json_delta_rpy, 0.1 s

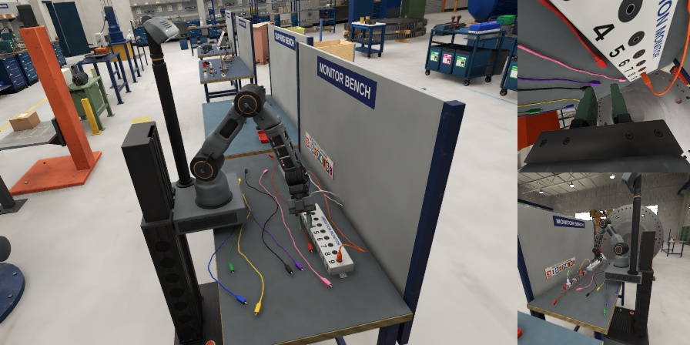R 382 -239 87, -3 -63 -77, 91 -33 24, 24. Base. Camera 104 -1137 853, 12 86 -49, 98 -18 -8

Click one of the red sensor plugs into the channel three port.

{"arm": {"position": {"x": 0.7, "y": 1.4, "z": -4.7}, "rotation": {"roll": -0.8, "pitch": 0.4, "yaw": 3.7}}}
